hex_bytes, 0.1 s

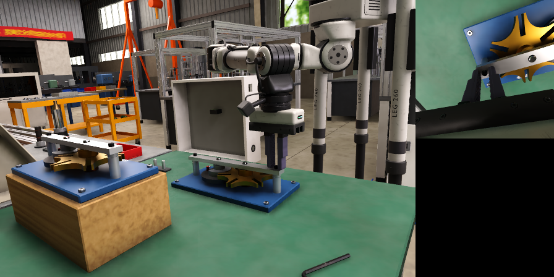R 140 207 638, -1 100 0, -72 0 69, 16. Base. Camera 1091, -2 22 98, 100 7 0

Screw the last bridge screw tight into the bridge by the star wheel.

8008008008037FE52DDB3800800800
